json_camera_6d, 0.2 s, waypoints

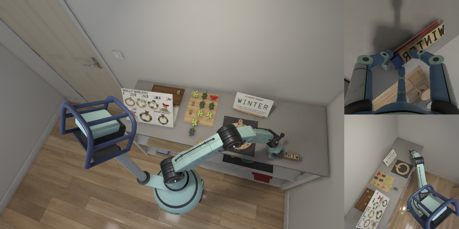R 707 256 1314, 52 49 70, 17 75 -64, 44, tips 0 -30 147, 26 15 147, -26 15 146. Base. Camera 2266, -17 -47 -87
{"arm": {"position": [0.707, 0.256, 1.314], "rotation": [0.838, -0.451, -0.307, 0.166, 0.747, -0.644], "gripper": 0.044, "thumb": [0.000, -0.030, 0.147], "index": [0.026, 0.015, 0.147], "middle": [-0.026, 0.015, 0.146]}, "base": [0.000, 0.000, 0.000]}

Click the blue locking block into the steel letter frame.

{"arm": {"position": [0.707, 0.257, 1.314], "rotation": [0.842, -0.446, -0.304, 0.165, 0.749, -0.642], "gripper": 0.021, "thumb": [0.000, -0.017, 0.146], "index": [0.026, 0.015, 0.147], "middle": [-0.010, 0.005, 0.145]}, "base": [0.000, 0.000, 0.000]}
